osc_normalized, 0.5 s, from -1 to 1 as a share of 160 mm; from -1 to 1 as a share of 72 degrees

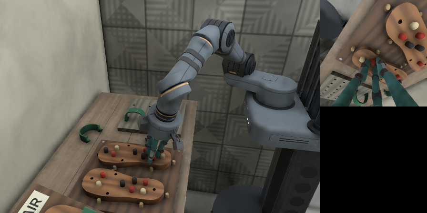R 481 289 42, 24 -15 -96, 10 99 -12, 25. Camera 340 926 648, 15 -83 -54, -98 -17 0

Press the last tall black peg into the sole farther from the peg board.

[0.023, -0.042, 0.144, 0.012, 0.031, 0.045, 0.55]
